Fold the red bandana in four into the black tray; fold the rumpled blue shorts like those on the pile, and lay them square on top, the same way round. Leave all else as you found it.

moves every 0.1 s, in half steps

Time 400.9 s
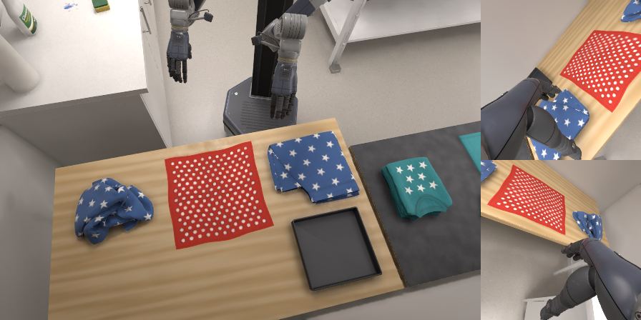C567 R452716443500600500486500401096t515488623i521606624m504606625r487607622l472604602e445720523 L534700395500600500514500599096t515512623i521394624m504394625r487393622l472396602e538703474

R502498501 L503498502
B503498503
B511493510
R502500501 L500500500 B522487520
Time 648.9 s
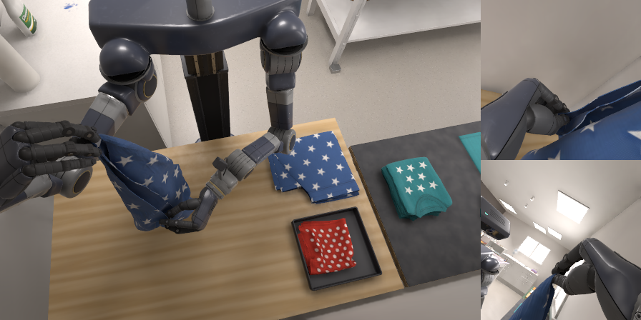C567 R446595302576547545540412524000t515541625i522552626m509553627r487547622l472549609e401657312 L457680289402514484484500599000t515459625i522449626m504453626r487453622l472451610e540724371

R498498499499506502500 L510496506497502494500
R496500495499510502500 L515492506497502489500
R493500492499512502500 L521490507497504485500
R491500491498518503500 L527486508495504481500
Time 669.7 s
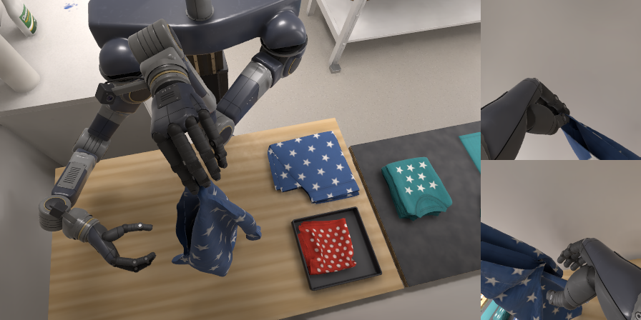C567 R447680275595521522523500403052t515513624i521580626m504580625r487581622l472583609e383710357 L488595285540554426495582557000t515458624i522449626m504453625r487453622l472451610e485662347

R491502500
hold
hold
hold
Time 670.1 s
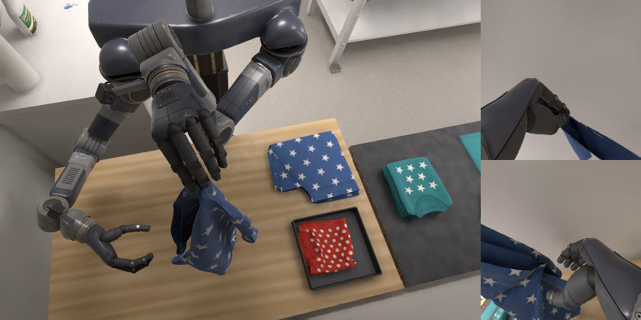C567 R446681275595521522523500403052t515513624i521580626m504580625r487581622l472583609e383710357 L488595285540554426495582557000t515458624i522449626m504453625r487453622l472451610e485662347

hold
hold
hold
hold
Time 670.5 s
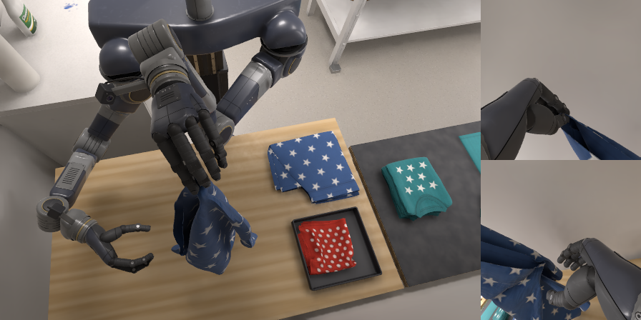C567 R446681275595521522523500403052t515513624i521580626m504580625r487581622l472583609e383710357 L488595285540554426495582557000t515458624i522449626m504453625r487453622l472451610e485662347

hold
hold
hold
hold
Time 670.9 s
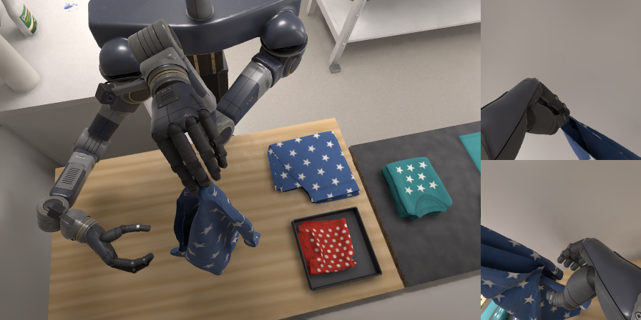C567 R446681275595521522523500403052t515513624i521580626m504580625r487581622l472583609e383710357 L488595285540554426495582557000t515458624i522449626m504453625r487453622l472451610e485662347

hold
hold
hold
hold
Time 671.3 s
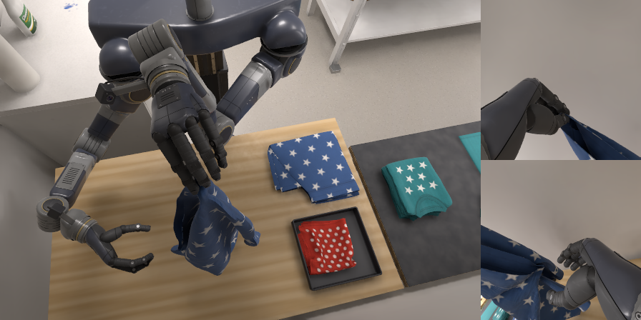C567 R446681275595521522523500403052t515513624i521580626m504580625r487581622l472583609e383710357 L488595285540554426495582557000t515458624i522449626m504453625r487453622l472451610e485662347

hold
hold
hold
hold
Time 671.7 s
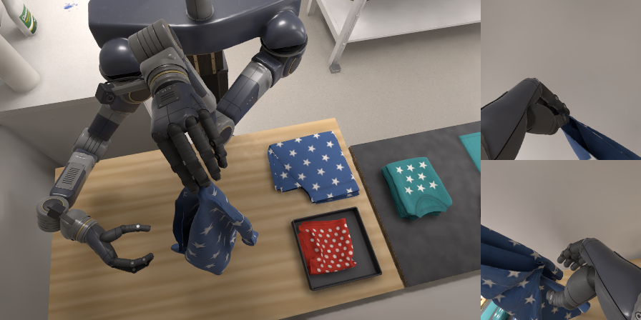C567 R446681275595521522523500403052t515513624i521580626m504580625r487581622l472583609e383710357 L488595285540554426495582557000t515458624i522449626m504453625r487453622l472451610e485662347

hold
hold
hold
hold
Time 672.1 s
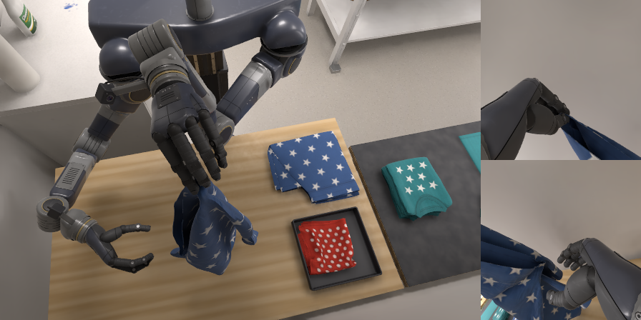C567 R446681275595521522523500403052t515513624i521580626m504580625r487581622l472583609e383710357 L488595285540554426495582557000t515458624i522449626m504453625r487453622l472451610e485662347

hold
hold
hold
hold
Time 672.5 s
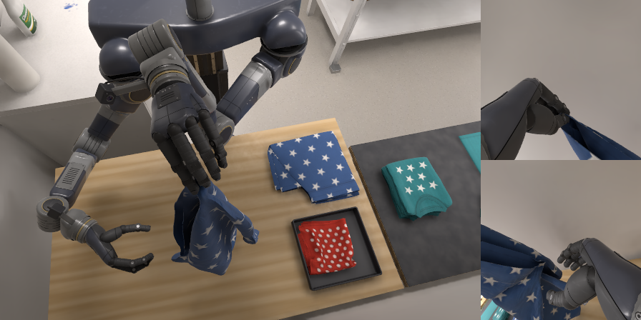C567 R446681275595521522523500403052t515513624i521580626m504580625r487581622l472583609e383710357 L488595285540554426495582557000t515458624i522449626m504453625r487453622l472451610e485662347

hold
hold
hold
hold
hold
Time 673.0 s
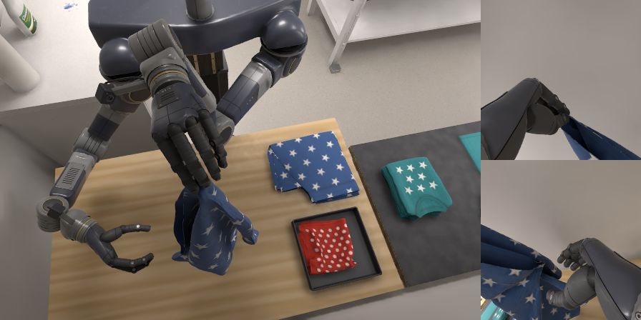C567 R446681275595521522523500403052t515513624i521580626m504580625r487581622l472583609e383710357 L488595285540554426495582557000t515458624i522449626m504453625r487453622l472451610e485662347

hold
hold
hold
hold
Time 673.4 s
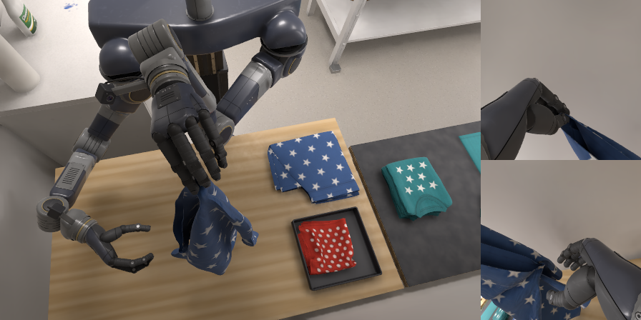C567 R446681275595521522523500403052t515513624i521580626m504580625r487581622l472583609e383710357 L488595285540554426495582557000t515458624i522449626m504453625r487453622l472451610e485662347

hold
hold
hold
hold
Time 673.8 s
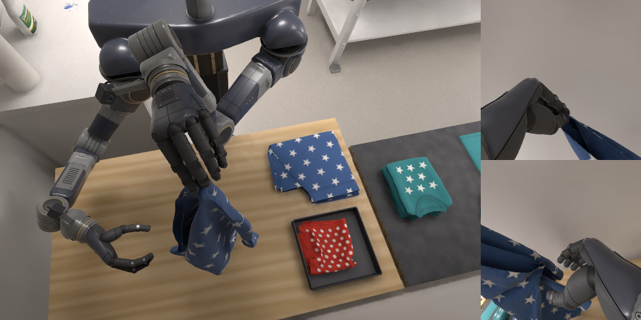C567 R446681275595521522523500403052t515513624i521580626m504580625r487581622l472583609e383710357 L488595285540554426495582557000t515458624i522449626m504453625r487453622l472451610e485662347

hold
hold
hold
hold
R504496500500498500500t500505500i500495500m500495500r500495500l500495500
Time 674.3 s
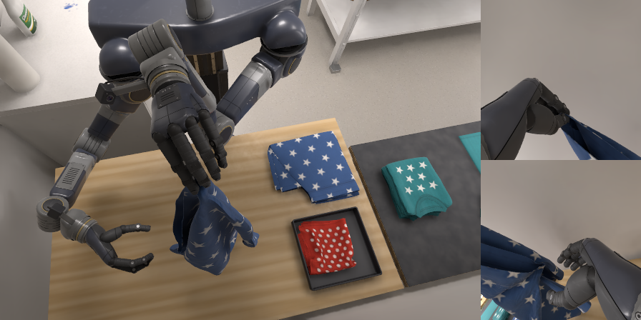C567 R446681275595521522523500403052t515513624i521580626m504580625r487581622l472583609e383710357 L488595285540554426495582557000t515458624i522449626m504453625r487453622l472451610e485662347

R507494495500494500500
R513494489499490502500t500501500i500499500m501500500l500496500
R518490485499486502500t500509499i500495499m500498500
R523488483498480503500t500502500i500499500
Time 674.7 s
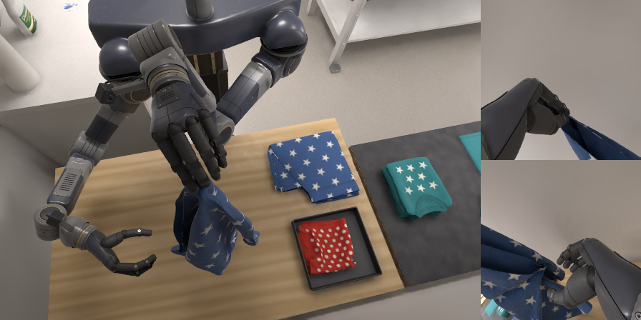C567 R448680273593522529530500405043t515518624i521576626m504577625r487576622l472578609e382707351 L487595285540554426495582557000t515458624i522449626m504453625r487453622l472451610e485662347

R529488482500478504500t500506499i500495499
R531488481500476504500t500497500i500501500
R535490483498476503500
R536492488496476503500e516462447
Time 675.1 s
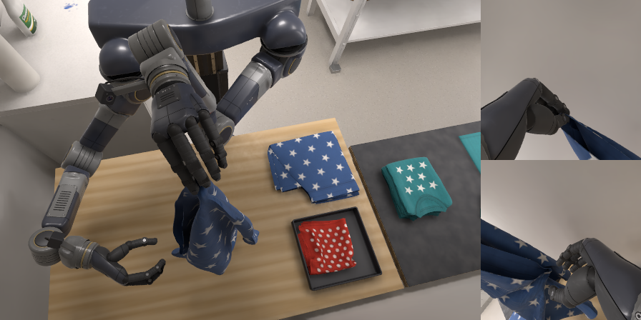C567 R455678269586525545547500412040t515520624i521574625m504575625r487576622l472578609e385699338 L488595285540554426495582557000t515458624i522449626m504453625r487453622l472451610e485662347

R537494495497478505500
R537496503497480505500
R536500509498484503500
R532504516498486503500
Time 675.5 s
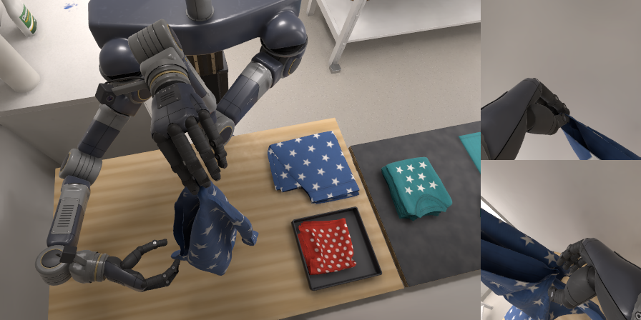C567 R462677269577528557560500420041t515519624i521575625m504575625r487576622l472578609e389693330 L488595285540554426495582557000t515458624i522449626m504453625r487453622l472451610e485662347

R530506519496488503500
R525508521496492503500
R521508521499496502500
R515506515499498502500
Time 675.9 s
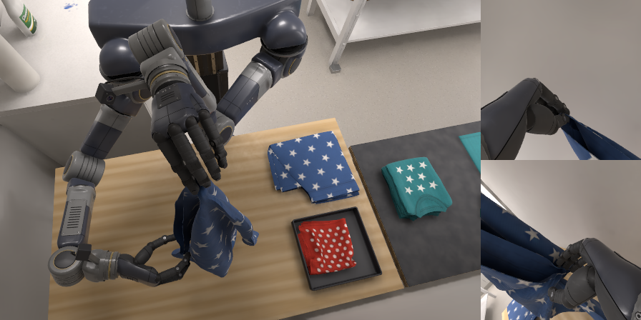C567 R467679272573530562565500424041t515519624i521575625m504575625r487576622l472578609e391694329 L488595285540554426495582557000t515458624i522449626m504453625r487453622l472451610e485662347

R509504512499498502500
R505502507
hold
hold
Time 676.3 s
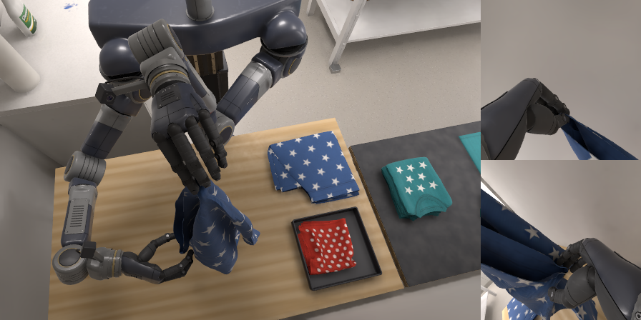C567 R468680273572531562566500425041t515519624i521575625m504575625r487576622l472578609e391695329 L488595285540554426495582557000t515458624i522449626m504453625r487453622l472451610e485662347

hold
hold
hold
hold
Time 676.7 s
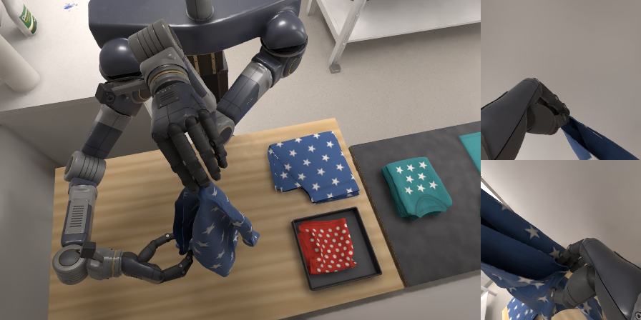C567 R468680273572531562566500424041t515519624i521575625m504575625r487576622l472578609e391695329 L488595285540554426495582557000t515458624i522449626m504453625r487453622l472451610e485662347

hold
hold
hold
hold
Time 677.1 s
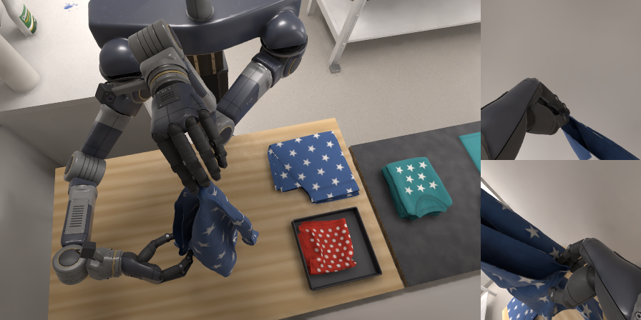C567 R468680273572531562566500424041t515519624i521575625m504575625r487576622l472578609e391695329 L488595285540554426495582557000t515458624i522449626m504453625r487453622l472451610e485662347

hold
hold
hold
hold
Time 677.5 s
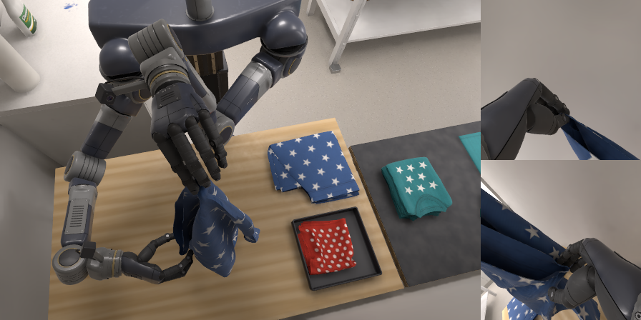C567 R468680273572531562566500424041t515519624i521575625m504575625r487576622l472578609e391695329 L488595285540554426495582557000t515458624i522449626m504453625r487453622l472451610e485662347

hold
hold
hold
hold
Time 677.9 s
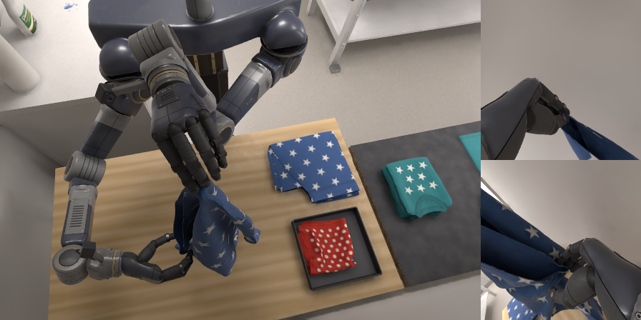C567 R468680273572531562566500424041t515519624i521575625m504575625r487576622l472578609e391695329 L488595285540554426495582557000t515458624i522449626m504453625r487453622l472451610e485662347

hold
hold
hold
hold
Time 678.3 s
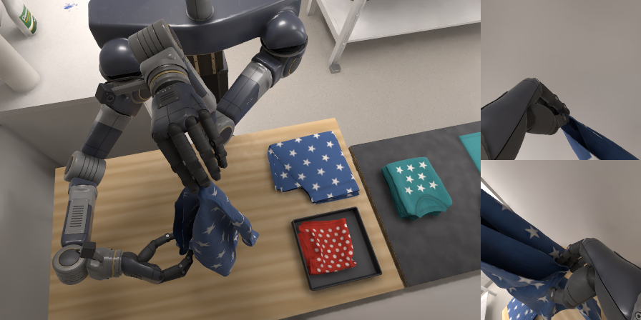C567 R468680273572531562566500424041t515519624i521575625m504575625r487576622l472578609e391695329 L488595285540554426495582557000t515458624i522449626m504453625r487453622l472451610e485662347

hold
hold
hold
hold
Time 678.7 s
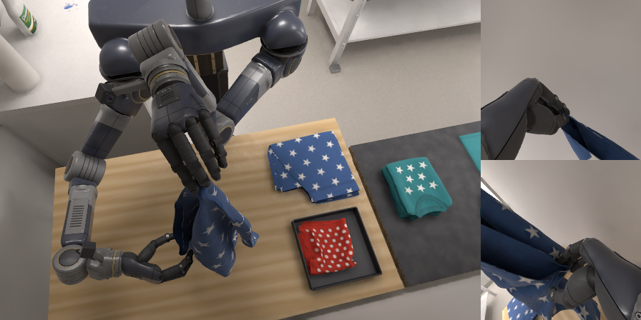C567 R468680273572531562566500424041t515519624i521575625m504575625r487576622l472578609e391695329 L488595285540554426495582557000t515458624i522449626m504453625r487453622l472451610e485662347

hold
hold
hold
hold
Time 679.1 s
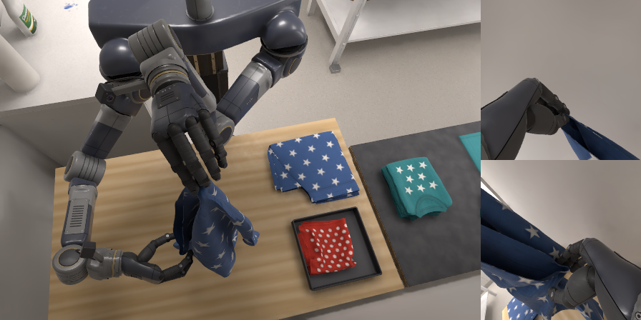C567 R468680273572531562566500424041t515519624i521575625m504575625r487576622l472578609e391695329 L488595285540554426495582557000t515458624i522449626m504453625r487453622l472451610e485662347

hold
hold
hold
hold
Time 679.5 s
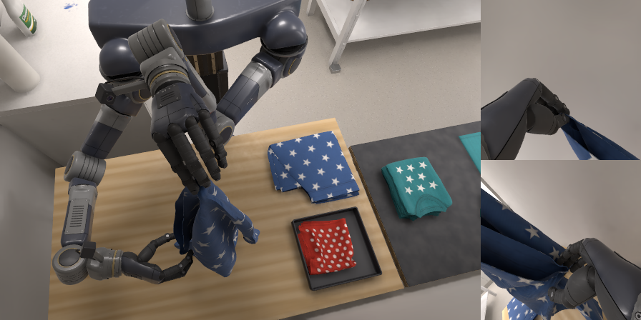C567 R468680273572531562566500424041t515519624i521575625m504575625r487576622l472578609e391695329 L488595285540554426495582557000t515458624i522449626m504453625r487453622l472451610e485662347

hold
hold
hold
hold
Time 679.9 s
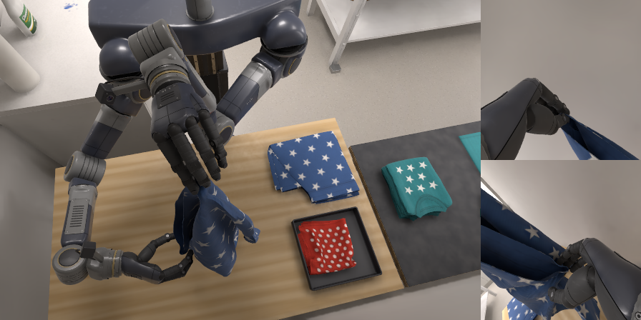C567 R468680273572531562566500424041t515519624i521575625m504575625r487576622l472578609e391695329 L488595285540554426495582557000t515458624i522449626m504453625r487453622l472451610e485662347

hold
R503498504t500504500i500495500m500495500r500494500l500495500
R505496503
Rt500504500i500495500m500495500r500494500l500495500
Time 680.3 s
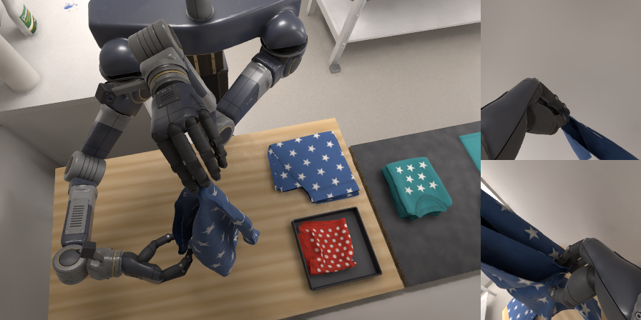C567 R468680273572531562566500424035t515521624i521571625m504571625r487571622l472574609e391695329 L487595285540554426495582557000t515458624i522449626m504453625r487453622l472451610e485662347

Rt500504500i500495500m500495500r500494500l500495500
R503498502i500495500m500495500r500494500l500495500
Rt500503500i500495500m500495500r500494500l500495500
R503496502t500504500i500495500m500495500r500494500l500495500
